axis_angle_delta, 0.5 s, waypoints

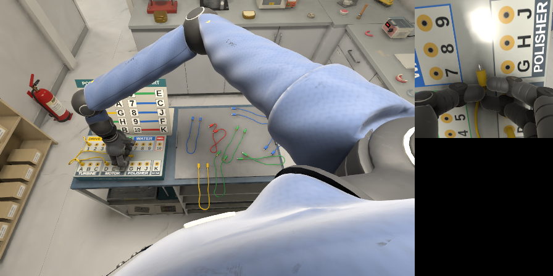R 652 136 62, 0 0 -100, -83 55 0, 0, tips 0 -10 158, 15 12 159, -15 6 159. Base. Head -25 58. Camera 120 -32 899, 47 -22 -85, -43 -90 0

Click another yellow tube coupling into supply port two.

position: 0.0 0.0 2.1; gripper: 0.1; thumb: 0.0 1.1 -0.7; index: 0.0 -0.8 -0.4; middle: 0.0 -0.9 -0.5
base: 0.0 0.0 0.0
head: 0.1 0.0
